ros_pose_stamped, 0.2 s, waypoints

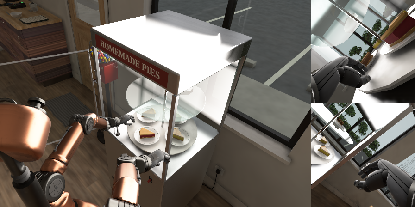R 434 -69 298, 46 -6 -89, 88 -10 46, 16, tips 13 25 105, 18 53 105, 4 54 105, -11 54 102. L 684 427 16, 62 -6 -79, -78 10 -62, 11, tips 12 -30 103, 18 -54 105, 4 -54 105, -11 -54 102. Camera -24 -434 1077, 58 53 -62, 71 -70 6
right_pose: {position: {x: 0.4335, y: -0.0695, z: 0.2982}, orientation: {x: 0.724, y: 0.647, z: 0.155, w: 0.180}}
right_gripper: {position: 0.0161}
right_thumb: {thumb_x: 0.0130, thumb_y: 0.0248, thumb_z: 0.1047}
right_index: {index_x: 0.0177, index_y: 0.0533, index_z: 0.1051}
right_middle: {middle_x: 0.0035, middle_y: 0.0537, middle_z: 0.1054}
right_ring: {ring_x: -0.0109, ring_y: 0.0543, ring_z: 0.1019}
left_pose: {position: {x: 0.6836, y: 0.4272, z: 0.0158}, orientation: {x: -0.625, y: 0.709, z: -0.240, w: 0.222}}
left_gripper: {position: 0.0106}
left_thumb: {thumb_x: 0.0119, thumb_y: -0.0304, thumb_z: 0.1031}
left_index: {index_x: 0.0178, index_y: -0.0535, index_z: 0.1052}
left_middle: {middle_x: 0.0037, middle_y: -0.0536, middle_z: 0.1054}
left_ring: {ring_x: -0.0106, ring_y: -0.0543, ring_z: 0.1023}

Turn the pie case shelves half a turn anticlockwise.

right_pose: {position: {x: 0.4343, y: -0.0688, z: 0.2979}, orientation: {x: 0.724, y: 0.648, z: 0.154, w: 0.180}}
right_gripper: {position: 0.0164}
right_middle: {middle_x: 0.0036, middle_y: 0.0538, middle_z: 0.1055}
left_pose: {position: {x: 0.6835, y: 0.4266, z: 0.0111}, orientation: {x: -0.625, y: 0.709, z: -0.239, w: 0.220}}
left_gripper: {position: 0.0234}
left_thumb: {thumb_x: 0.0138, thumb_y: -0.0172, thumb_z: 0.1062}
left_index: {index_x: 0.0178, index_y: -0.0530, index_z: 0.1050}
left_middle: {middle_x: 0.0037, middle_y: -0.0537, middle_z: 0.1055}
left_ring: {ring_x: -0.0105, ring_y: -0.0538, ring_z: 0.1023}
